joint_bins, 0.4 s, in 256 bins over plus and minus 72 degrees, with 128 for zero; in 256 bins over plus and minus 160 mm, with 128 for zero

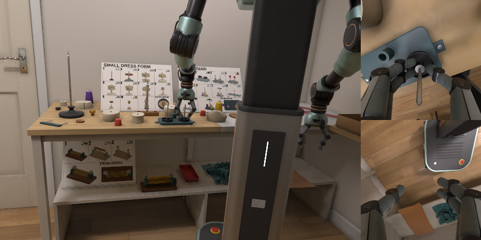R joints -43 2 98 2 -54 -90, 111 -246 767, 0 0 -100, 0 100 0, 59, tips 0 -39 145, 12 38 146, -12 38 146. L joints -17 14 89 14 -72 82, 300 323 798, 0 0 -100, -14 -99 0, 18, tips 0 18 146, 12 -17 146, -12 -17 147. Torso joints 914. Base. Camera -1035 200 1151, 96 10 -27, 12 -99 6

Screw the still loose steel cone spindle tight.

128 128 128 128 128 128 121 128 128 128 128 128 128 128 128 128 129 128 127 128 128 212 33 128 127 128 128 129 129 128 128 128 128 128 128 128
